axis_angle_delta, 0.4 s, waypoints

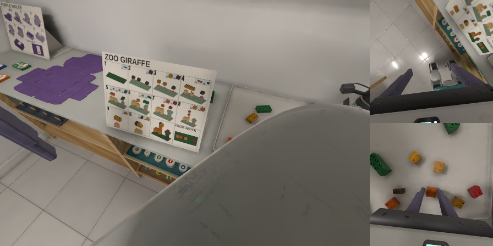R 55 -678 28, 11 4 -99, 30 -95 0, 45. L 346 138 295, 0 0 -100, 0 -100 0, 128. Base. Head -37 52. Camera 130 -46 499, 49 -37 -78, -60 -80 0

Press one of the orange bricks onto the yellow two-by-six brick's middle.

right position: 0.0 0.0 -0.2; rotation: -0.99 -0.15 0.03 0.1; gripper: 2.0
left position: 0.0 0.0 0.0
head: 0.1 0.0
